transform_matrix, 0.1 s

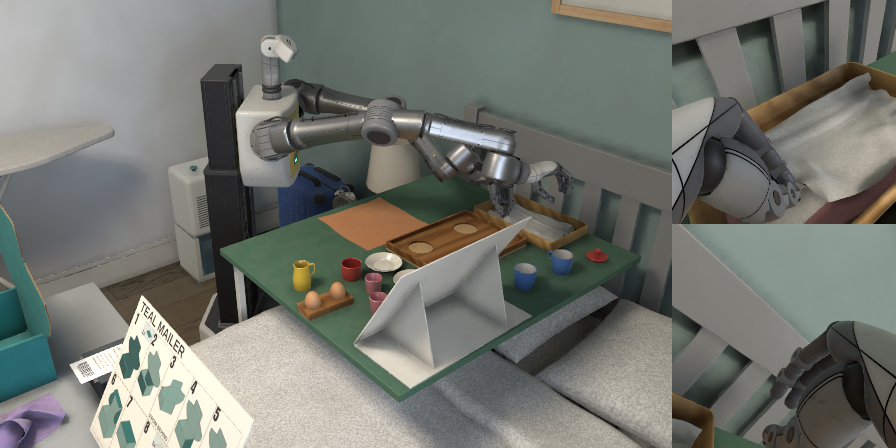R 930 -371 172, 55 13 -82, 75 36 56, 24, tips 15 31 134, 25 71 136, 6 71 135, -11 71 131. L 823 -208 25, 19 -39 -90, -91 -41 -2, 0, tips 18 -46 132, 18 -57 134, 7 -49 68, -11 -47 60. Base. Camera 449 -2114 978, -8 88 -47, 100 8 -1
right matrix: -0.371 0.745 0.554 0.930 0.923 0.362 0.131 -0.371 -0.103 0.560 -0.822 0.172; gripper: 0.024; thumb: 0.015 0.031 0.134; index: 0.025 0.071 0.136; middle: 0.006 0.071 0.135; ring: -0.011 0.071 0.131
left matrix: 0.365 -0.910 0.195 0.823 -0.822 -0.413 -0.392 -0.208 0.437 -0.017 -0.899 0.025; gripper: 0.000; thumb: 0.018 -0.046 0.132; index: 0.018 -0.057 0.134; middle: 0.007 -0.049 0.068; ring: -0.011 -0.047 0.060
base: 0.000 0.000 0.000

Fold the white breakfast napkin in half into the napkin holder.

right thumb: 0.016 0.031 0.134; index: 0.025 0.071 0.135
left matrix: 0.365 -0.910 0.194 0.823 -0.822 -0.413 -0.392 -0.208 0.437 -0.017 -0.899 0.025; thumb: 0.019 -0.060 0.127; index: 0.021 -0.042 0.128; middle: 0.007 -0.048 0.068; ring: -0.011 -0.046 0.060
